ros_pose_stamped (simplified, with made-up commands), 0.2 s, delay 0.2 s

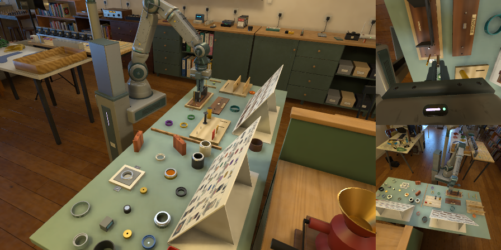R 180 -377 125, 0 0 -100, 20 -98 0, 8. Base. Camera -871 -1046 680, 68 49 -54, 59 -81 2
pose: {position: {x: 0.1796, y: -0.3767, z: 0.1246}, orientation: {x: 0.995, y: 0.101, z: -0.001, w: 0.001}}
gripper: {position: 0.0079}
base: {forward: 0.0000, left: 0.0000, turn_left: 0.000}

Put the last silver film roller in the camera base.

pose: {position: {x: 0.2051, y: -0.3609, z: 0.1011}, orientation: {x: 0.995, y: 0.100, z: 0.000, w: -0.001}}
gripper: {position: 0.0000}
